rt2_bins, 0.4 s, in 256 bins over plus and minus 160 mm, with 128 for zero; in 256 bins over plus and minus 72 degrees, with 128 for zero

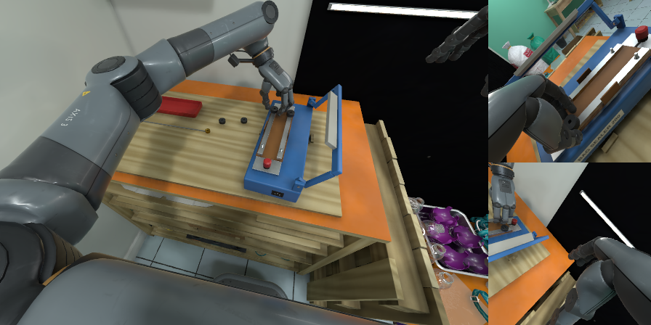R 523 -304 320, 0 0 -100, 97 26 0, 96, tips 17 -13 122, 29 106 123, 6 107 125, -18 107 121. L 636 16 112, 0 -1 -100, 35 94 -1, 27, tips 16 -25 124, 25 -69 125, 6 -68 124, -13 -40 66. Base. Camera 124 14 483, 59 12 -80, 19 -98 0

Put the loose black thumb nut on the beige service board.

0 128 128 128 128 128 128 0 128 128 128 128 128 128 128 128 128 128 128 128 127 128 128 128 128 122 182 128 128 128 128 128 128 128 128 128 128 128 128 128 128 128
